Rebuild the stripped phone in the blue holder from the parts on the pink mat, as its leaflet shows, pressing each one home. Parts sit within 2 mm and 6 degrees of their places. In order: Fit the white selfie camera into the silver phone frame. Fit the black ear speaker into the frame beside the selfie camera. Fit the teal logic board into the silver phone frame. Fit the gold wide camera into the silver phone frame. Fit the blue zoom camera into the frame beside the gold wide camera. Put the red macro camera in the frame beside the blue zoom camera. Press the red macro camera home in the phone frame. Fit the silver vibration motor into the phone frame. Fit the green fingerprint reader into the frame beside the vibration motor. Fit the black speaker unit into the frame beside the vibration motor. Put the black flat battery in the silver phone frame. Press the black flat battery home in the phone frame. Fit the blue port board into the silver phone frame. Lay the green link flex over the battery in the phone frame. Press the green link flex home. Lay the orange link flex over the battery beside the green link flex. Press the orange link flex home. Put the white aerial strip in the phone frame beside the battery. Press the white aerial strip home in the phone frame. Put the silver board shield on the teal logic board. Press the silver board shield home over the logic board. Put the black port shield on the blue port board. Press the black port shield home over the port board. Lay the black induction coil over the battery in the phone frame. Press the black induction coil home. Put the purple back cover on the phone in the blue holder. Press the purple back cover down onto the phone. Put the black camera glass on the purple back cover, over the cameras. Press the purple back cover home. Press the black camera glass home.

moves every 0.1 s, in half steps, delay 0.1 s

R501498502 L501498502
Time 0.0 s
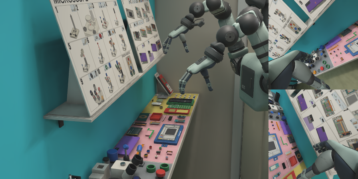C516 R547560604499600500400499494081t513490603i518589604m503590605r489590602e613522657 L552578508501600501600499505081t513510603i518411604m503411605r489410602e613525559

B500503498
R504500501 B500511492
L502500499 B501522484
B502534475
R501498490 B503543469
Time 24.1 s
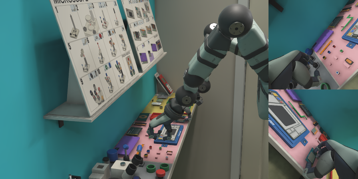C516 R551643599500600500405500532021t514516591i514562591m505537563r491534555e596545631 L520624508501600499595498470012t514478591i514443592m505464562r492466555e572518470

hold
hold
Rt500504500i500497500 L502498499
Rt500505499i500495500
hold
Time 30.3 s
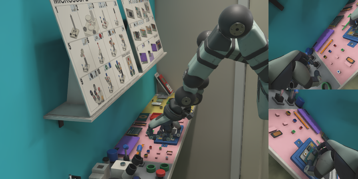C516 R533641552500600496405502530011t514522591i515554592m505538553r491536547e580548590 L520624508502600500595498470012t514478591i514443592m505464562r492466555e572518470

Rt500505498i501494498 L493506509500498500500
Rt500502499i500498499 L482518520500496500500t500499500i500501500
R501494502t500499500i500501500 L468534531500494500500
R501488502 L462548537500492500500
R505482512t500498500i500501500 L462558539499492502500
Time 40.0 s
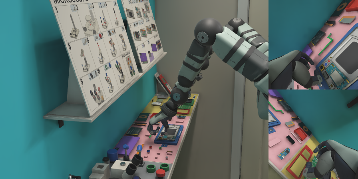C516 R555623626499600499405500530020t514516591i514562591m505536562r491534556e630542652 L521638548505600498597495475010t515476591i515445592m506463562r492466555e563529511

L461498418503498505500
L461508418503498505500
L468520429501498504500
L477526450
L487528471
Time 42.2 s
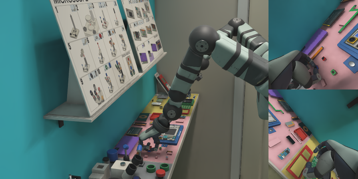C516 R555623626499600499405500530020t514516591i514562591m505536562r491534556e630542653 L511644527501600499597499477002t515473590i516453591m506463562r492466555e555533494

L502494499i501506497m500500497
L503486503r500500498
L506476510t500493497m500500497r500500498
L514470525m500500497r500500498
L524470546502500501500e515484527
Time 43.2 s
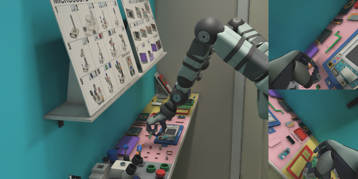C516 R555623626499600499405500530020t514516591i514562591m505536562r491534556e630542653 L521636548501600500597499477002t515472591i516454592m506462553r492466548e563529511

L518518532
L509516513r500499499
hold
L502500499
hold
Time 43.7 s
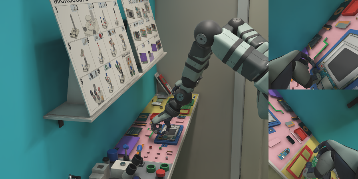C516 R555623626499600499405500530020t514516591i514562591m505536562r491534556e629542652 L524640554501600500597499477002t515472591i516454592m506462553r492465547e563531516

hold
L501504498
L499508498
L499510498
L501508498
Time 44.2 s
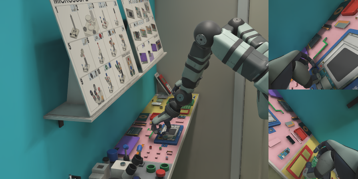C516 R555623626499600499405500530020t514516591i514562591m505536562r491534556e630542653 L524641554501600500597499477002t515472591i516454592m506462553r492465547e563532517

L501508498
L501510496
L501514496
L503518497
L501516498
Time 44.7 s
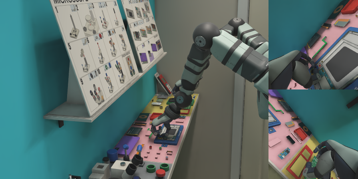C516 R556623626499600499405499530020t514516591i514562591m505536562r491534556e629542653 L524643554501600500597499477003t515473590i516454591m506462553r492465547e562534517

L501514498
L502504499
L502496499t501493499r500499500
hold
hold
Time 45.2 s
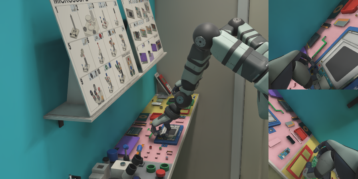C516 R555623626499600499405500530020t514516591i514562591m505536562r491534556e629542652 L524643554501600500597499477002t514473590i516453592m506462553r492464547e562534517

hold
L501498498
Lt501495498i500505497
Lt500498499i500502499
Lt500501500i500499500
hold
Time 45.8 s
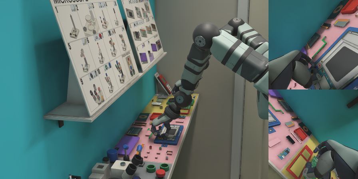C516 R555623626499600499405500530020t514516591i514562591m505536562r491534556e630542653 L524642554501600500597499477002t514473591i516453592m506462553r492464547e562533517

Lt500501500i500498500
Lt500502500i500498500
Lt500504500i499494500m500501503r500501503
Li499494500m500501506r500502505
Lt500501500m500502506r500502506
Lm500500506r500501505
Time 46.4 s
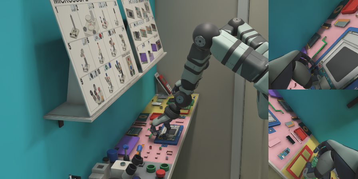C516 R555623626499600499405500530020t514516591i514562591m505536562r491534556e630542653 L524642554501600500597499477008t514476591i515448592m506463556r492465549e562533517

hold
L503494497r500500502
L501488496m500500501
L500482494
L495478488
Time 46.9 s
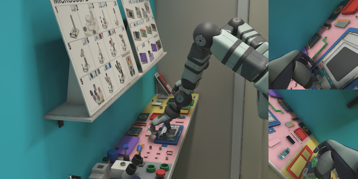C516 R555623626499600499405500530020t514516591i514562591m505536562r491534556e630542653 L524641554501600500597499477009t514476591i515446592m506463562r492466555e563532517

L487476471500498500500
L478478454m500500501
L468490439500498500500
L463504431499498502500
L468518437500498500500
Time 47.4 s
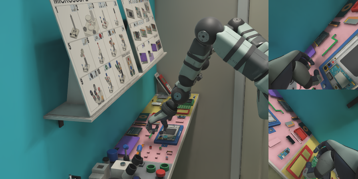C516 R555623626499600499405500530020t514516591i514562591m505536562r491534556e630542653 L518637544501600500598499478009t514476591i515446592m506463563r492466555e561529506

L475524449500498500500
L484526468
L492524483
L499516496
L502510499
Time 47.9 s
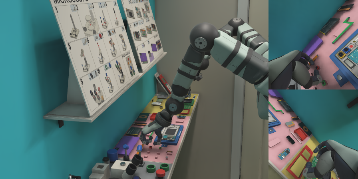C516 R555623626499600499405500530020t514516591i514562591m505536562r491534556e630542653 L513643535501600500598499479009t514476591i515446592m506463563r492466555e557532502

L502504499
hold
L501500498
hold
Lt500498500i500502500
Lt500495500i500506500
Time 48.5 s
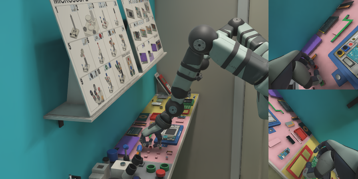C516 R555623626499600499405500530020t514516591i514562591m505536562r491534556e630542653 L513644535501600500598499479009t514476591i515446592m506463563r492466555e556534502

hold
Li500506500
Li501506500
Lt500499500i501506499
Lt500502500i500501499
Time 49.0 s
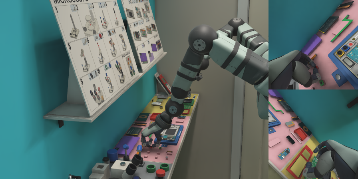C516 R555623626499600499405500530020t514516591i514562591m505536562r491534556e630542653 L513644535501600500598499479000t514471591i515454593m506463563r492466555e556534502

Lt501499499i501502498m500500499
Lt501496497i501504497m500500497r500500498
Lt501496498
Lt500495498i500505498m500500497r500500498
L501494498i501506497m500500497r500500498
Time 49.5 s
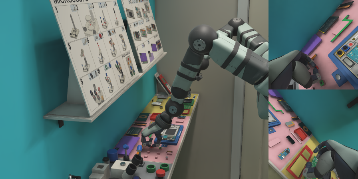C516 R555623626499600499405500530020t514516591i514562591m505536562r491534556e630542653 L513644535501600500598499479000t515472590i516455592m506463560r492466553e556534502

L502490499t500494498r500500498
L505482504m500500497r500500498
L507474510
L517470528m500500497r500500498
L526470547
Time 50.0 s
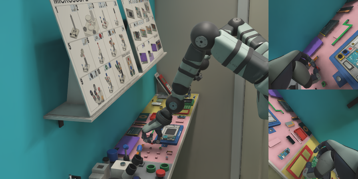C516 R555623626499600499405500530020t514516591i514562591m505536562r491534556e630542653 L514640537501600500598499479000t514472591i517455592m506463556r492466551e558531502

L536478564500502500500
L541488574t501493497i500506497m500499498r500499498
L539500569500502500500
L532510555500502500500
L521516535
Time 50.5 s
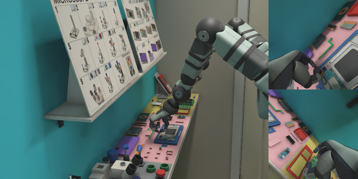C516 R556623626499600499405500530020t514516591i514562591m505536562r491534556e630542653 L523637554501600499597499478001t514472591i516455592m506462553r492465548e564529514

L510518515r500499499
L505512505
hold
hold
hold
L501502496500502500500
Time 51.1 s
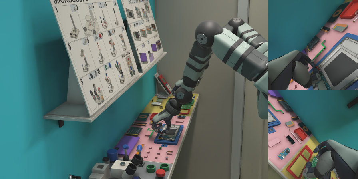C516 R555623626499600499405500530020t514516591i514562591m505536562r491534556e630542652 L525640558501600499597499477001t514472591i516455592m506462553r492464547e565532520

L499508496
L499510496502502501500
L501508498
L503508497
L501510498
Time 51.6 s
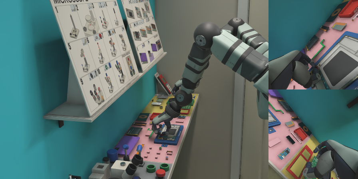C516 R555623626499600499405500530020t514516591i514562591m505536562r491534556e630542653 L525642557501600500597499476001t514472591i516455592m506462553r492464547e564533520

L501514498
L502518499
L503516497
L503514497499500498500
L503506497
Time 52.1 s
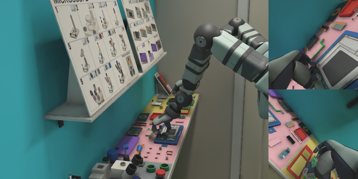C516 R556623626499600499405499530020t514516591i514562591m505536562r491534556e629542652 L525643557500600501597500476001t514473590i516455591m506462553r492464547e563534520

L503498497
L503496497
hold
hold
Lt501497499i501503498
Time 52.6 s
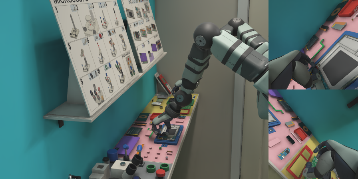C516 R555623626499600499405500530020t514516591i514562591m505536562r491534556e629542652 L525642557501600500597499476001t514472591i516455592m506462553r492464547e564534520

Lt500501500i500501500
Li500499500
Lt500501500
Lt500502500i500498500
Lt500502500i500498500
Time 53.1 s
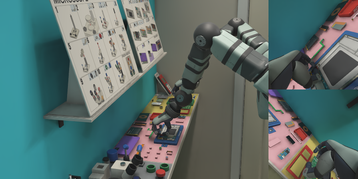C516 R555623626499600499405500530020t514516591i514562591m505536562r491534556e630542653 L525642557501600500597499476002t514473591i516454592m506462553r492464547e564534520

Lt500505500i499495500
Lt500506501i499491500m500501504r500501504
Lt500504500m500502506
Lt500501499m500501507r500501504
Lt500499499i500498499m500500505r500501504
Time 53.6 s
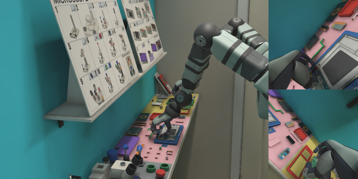C516 R555623626499600499405500530020t514516591i514562591m505536562r491534556e630542653 L525642557501600500597499476012t514479591i515445592m506464557r492465550e564534520

Lt500498500m500499504r500501504
L501496498
L501492498r500500502
L501490498r500500501
L503492497
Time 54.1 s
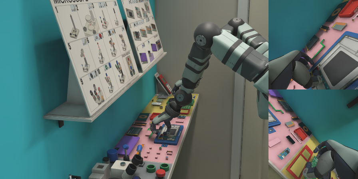C516 R555623626499600499405500530020t514516591i514562591m505536562r491534556e630542653 L525641557501600500597499476011t514477591i515444591m506463562r492466555e564533519

L502494499
L501496498
L501498498
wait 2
L496492499501500504500
L491486502504498507500
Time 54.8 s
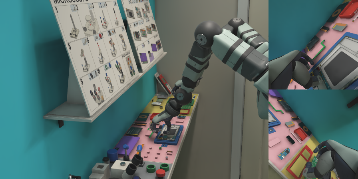C516 R555623626499600499405500530020t514516591i514562591m505536562r491534556e630542653 L525641557501600500597499476011t514477591i515444591m506463562r492466555e565532519

L489492503504498509500
L491504504504498509500
L493506502
hold
hold
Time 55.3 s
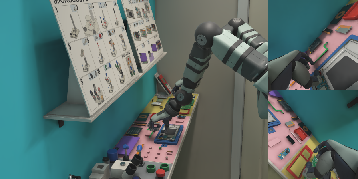C516 R555623626499600499405500530020t514516591i514562591m505536562r491534556e630542653 L522640559494600502597506477011t514477591i515444591m506463562r492466555e565533521

hold
hold
hold
L501500496
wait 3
L501504496
L501508498500498500500
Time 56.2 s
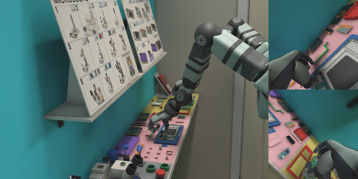C516 R555623626499600499405500530020t514516591i514562591m505536562r491534556e630542653 L522640558494600502597506477011t514477591i515444591m506463562r492466555e565533521

L502512499
L502512499
L503516497
L501518496t501501501
L499518498
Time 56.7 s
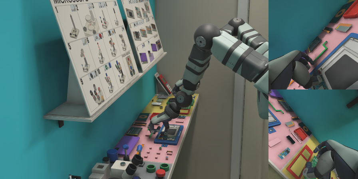C516 R556623626499600499405499530020t514516591i514562591m505536562r491534556e629542652 L522642558494600502597506478010t514476589i515444591m506463562r492466555e564535522

L499514498
L499506498t502503504
L499496498
L501490498
L502488499t501502503
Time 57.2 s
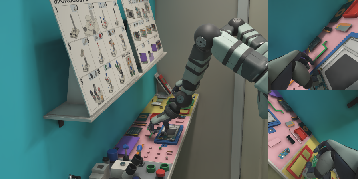C516 R555623626499600499405500530020t514516591i514562591m505536562r491534556e629542652 L522642558495600502597506478010t514477590i515444591m506463562r492466555e564535521

hold
Lt500499499
Lt499499498
hold
L501496496t499498499i500501500
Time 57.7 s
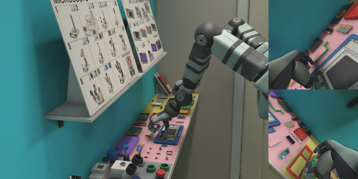C516 R555623626499600499405499530020t514516591i514562591m505536562r491534556e630542653 L522641558494600502597506478011t515477591i515444591m506463562r492466555e565534521

L503488490t500497499i500502499
L504482480500502500500t501492497i501507497m500500498r500500498
L505480462501502498500t500499500i500501500m499500500r500500501
L506482441499502498500t501495499i501505499m500500499r500500499
L507488423499504496500t499503502i499497502m500500501r500500501
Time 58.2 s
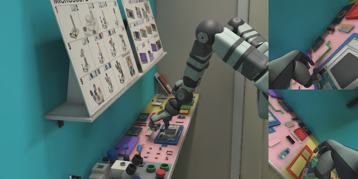C516 R555623626499600499405500530020t514516591i514562591m505536562r491534556e630542653 L523638554495600502597505477004t515472589i515449590m506463561r492466554e565530517

L509494411499506496500e485480421
L511498403499506496500e483486414
L511504401497506495500t500502500e486492411
L511510403e485500408
L512516408499504496500e486508409
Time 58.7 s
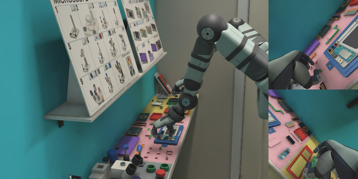C516 R555623626499600499405500530020t514516591i514562591m505536562r491534556e630542653 L525636532498600501596502473008t514475591i515446591m506463562r492466555e562525497

L508518419499504496500e489512420
L507522438499504498500e490518435
L506524458
L505522476
L503516490
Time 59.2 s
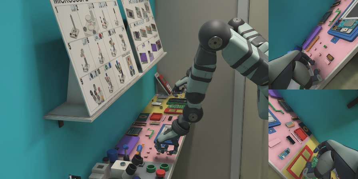C516 R555623626499600499405500530020t514516591i514562591m505536562r491534556e630542653 L527641513501600500595499470008t515475590i515446591m506463562r492466555e559528478

L501510498
L500504500
hold
hold
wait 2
L504498501
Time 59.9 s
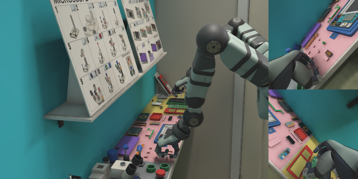C516 R555623626499600499405500530020t514516591i514562591m505536562r491534556e630542653 L527644512501600500595499470008t515475590i515446591m506463562r492466555e558531477

hold
hold
hold
L501500498t500497500i500503500
Lt500495500i501505500
hold
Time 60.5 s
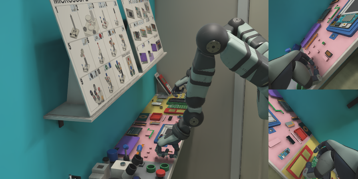C516 R555623626499600499405500530020t514516591i514562591m505536562r491534556e630542653 L527644512501600500595499470007t515474590i515447592m506463562r492466555e558531477

Li501505500
Li500505500
Lt500499500i500505500
Lt500502500i500501500
Lt500498498i500502498m500500499r500500499
